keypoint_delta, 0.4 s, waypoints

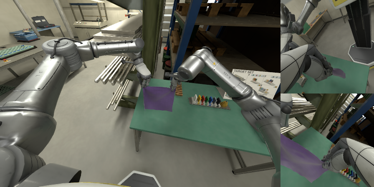R 214 406 464, 0 100 0, 20 0 98, 0, tips 17 44 135, 27 53 135, 4 52 136, -11 46 60. L 19 412 495, 0 100 0, -66 0 75, 0, tips 17 -41 134, 24 -50 134, 8 -51 135, -11 -47 60. Base. Head 10 44. Camera 728, 0 70 72, 100 0 0

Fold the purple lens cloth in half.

R497499484499500495500500503t502521491i495489496m501489494r500499501 L497500482502499503495500498t502481493i497508496m498509495r500501500 E500501
